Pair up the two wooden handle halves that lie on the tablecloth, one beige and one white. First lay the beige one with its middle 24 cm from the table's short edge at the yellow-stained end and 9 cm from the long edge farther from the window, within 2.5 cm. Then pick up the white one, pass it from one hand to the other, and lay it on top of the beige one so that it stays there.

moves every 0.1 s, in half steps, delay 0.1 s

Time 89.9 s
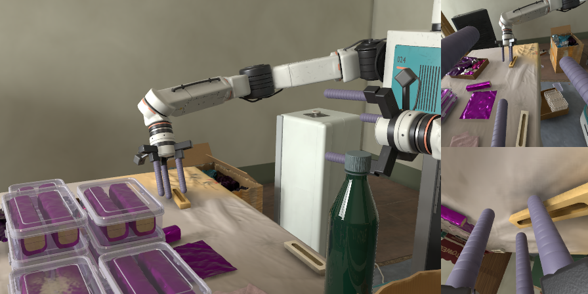C515 R465612549520585451471553580052e526548645 L551545469441507580580497560116e677504443

R519458513e502492537
R529454527499502502500e505488553
R527494526
R517536519500500500500
R507550509
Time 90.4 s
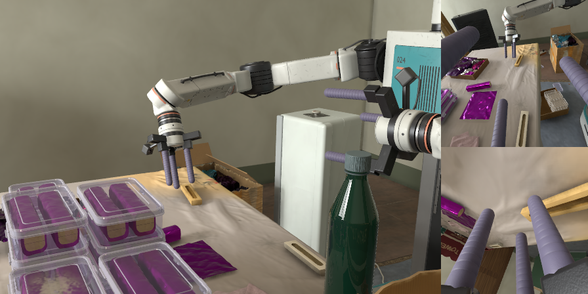C515 R471609553518585450471553580052e528548656 L551545470441507580580497560116e678504443

R504536501
R504520501
hold
hold
hold
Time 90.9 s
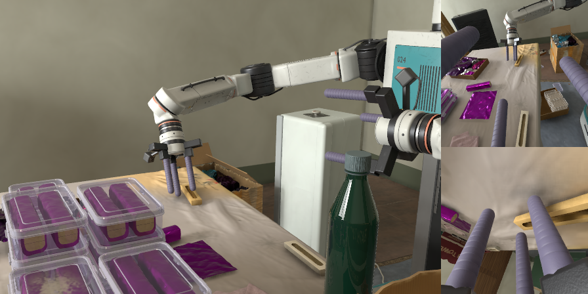C515 R471612553519585450472553580052e528549655 L551545469441507580580497560116e677504443

R504504501
R505486504
R512464508499502502500e505494523
R522448516499504502500
R530478523501506503500
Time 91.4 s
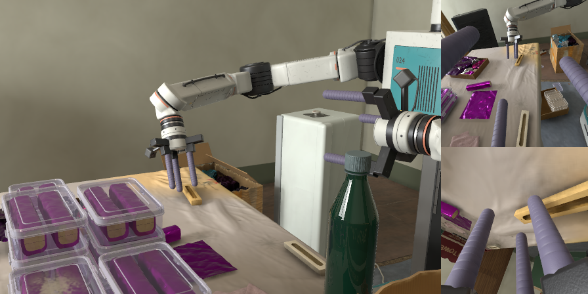C515 R473606555517585450473553581052e528547660 L551545469441507580580497560116e678504443

R532520524501506503500
R523542519500504500500
R511542510
R505536504
R504526501e500518489
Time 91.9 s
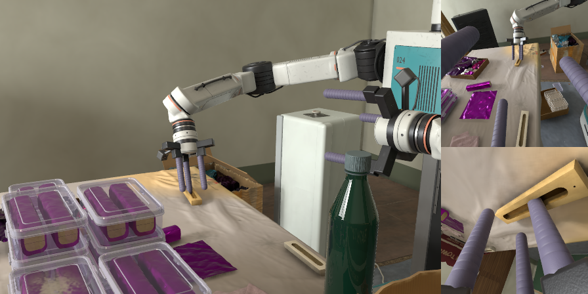C515 R478614559515586450475552582052e530548667 L551545469441507580580497560116e677504443

R502512501e501514492
Re499508491
hold
hold
R501506503500500500479
hold
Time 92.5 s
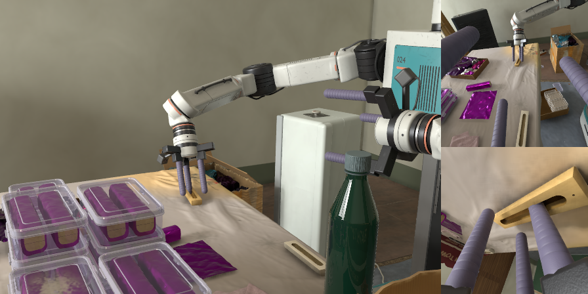C515 R478615559515585450475552582052e530550666 L551545469441507580580497560116e677504443

hold
hold
R502498501
R502480501
R502458505500502500507
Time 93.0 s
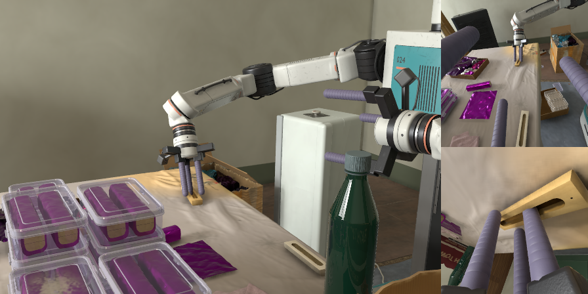C515 R478616559515586451475552582034e530550666 L551545469441507580580497560116e677504443

R507436517500504500500e502476520
R514434532500506500500e507478534
R519460553500512500500
R524494564500514500500
R517522548499510497500
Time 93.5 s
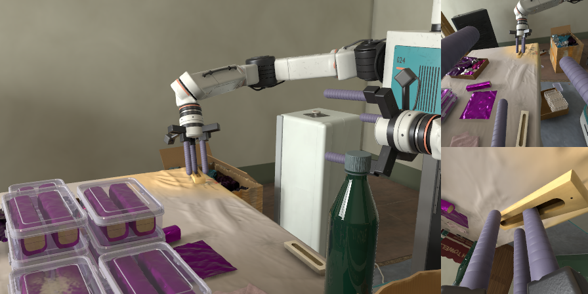C515 R482604569510586450482551584035e535543680 L551545469441507580580497560116e678504443

R509536522
R502526505500502500500
hold
hold
hold
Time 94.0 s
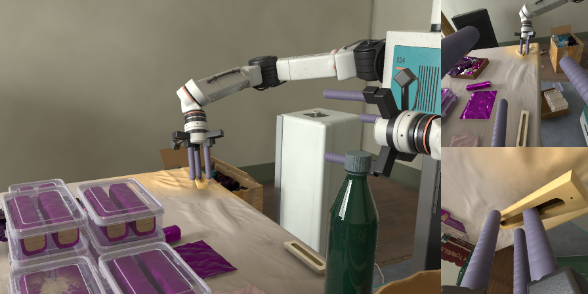C515 R483609572509586449484552584035e536545683 L551545469441507580580497560116e677504443

R501498503
hold
R502506501
R503518499500498500500
R501524498e498518489
